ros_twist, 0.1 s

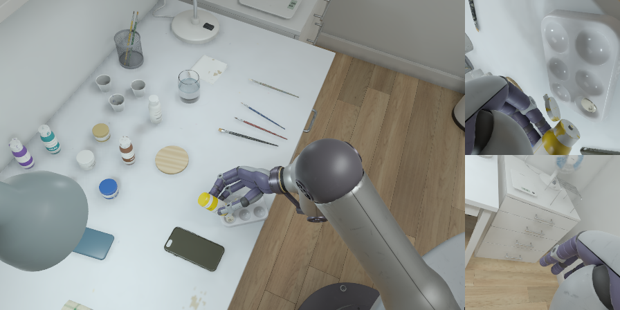R 399 -565 277, 0 0 -100, 100 0 0, 106, tips 16 -12 136, 28 115 137, 5 116 138, -18 116 134. L 501 352 72, 5 94 -34, -87 21 45, 29, tips 16 -26 137, 24 -71 138, 6 -71 138, -13 -66 134. Camera 145 614 946, 44 -35 -83, -54 -84 7

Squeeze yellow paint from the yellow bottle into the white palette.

right_twist: {linear: {x: 0.000, y: 0.000, z: 0.000}, angular: {x: 0.00, y: 0.00, z: 0.00}}
right_gripper: {position: 0.106}
right_thumb: {thumb_x: 0.000, thumb_y: 0.000, thumb_z: 0.000}
right_index: {index_x: 0.000, index_y: 0.000, index_z: 0.000}
right_middle: {middle_x: 0.000, middle_y: 0.000, middle_z: 0.000}
right_ring: {ring_x: 0.000, ring_y: 0.000, ring_z: 0.000}
left_twist: {linear: {x: -0.004, y: -0.001, z: -0.006}, angular: {x: 0.00, y: 0.00, z: 0.00}}
left_gripper: {position: 0.014}
left_thumb: {thumb_x: 0.000, thumb_y: 0.000, thumb_z: 0.000}
left_index: {index_x: 0.000, index_y: 0.000, index_z: 0.000}
left_middle: {middle_x: 0.000, middle_y: 0.000, middle_z: 0.000}
left_ring: {ring_x: 0.000, ring_y: 0.000, ring_z: 0.000}
